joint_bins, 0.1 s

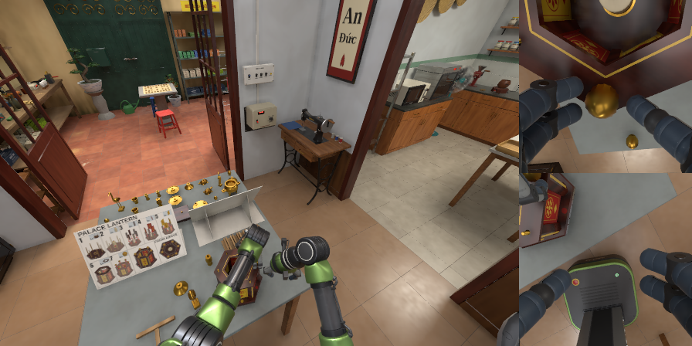R joints -5 -3 121 38 -99 109, 463 -129 1097, 17 -2 -99, -9 -100 0, 53, tips 0 -36 145, 12 35 146, -12 34 146. L joints -30 25 66 -18 -64 -145, 589 -48 983, -14 0 -99, 99 2 -14, 34, tips 0 25 145, 12 -25 146, -12 -25 146. Torso joints 822. Base. Head -6 38. Camera 120 -11 1841, 78 -9 -62, -11 -99 0

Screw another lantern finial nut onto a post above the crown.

128 128 128 128 128 128 108 128 128 128 128 128 128 128 128 128 128 128 128 128 128 128 76 128 129 128 128 128 128 128 128 128 128 128 128 128 128 128
